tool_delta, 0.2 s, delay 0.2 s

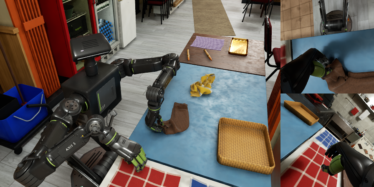R -38 726 567, 16 99 -5, 94 -17 -30, 34, tips 15 22 124, 21 71 125, 4 71 125, -12 72 121, -27 74 109. L 84 836 888, 61 79 11, 78 -61 14, 4, tips 16 -35 125, 21 -55 126, 3 -53 126, -13 -48 122, -28 -50 110. Base. Camera 1661, -1 58 82, 100 3 0

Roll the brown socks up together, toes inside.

R500500500500500500499t500500500i500500500m500500500r500500500l500500500 L498535488545509480496t500496499i500502499m501503498r500500500l500499500 B500500500
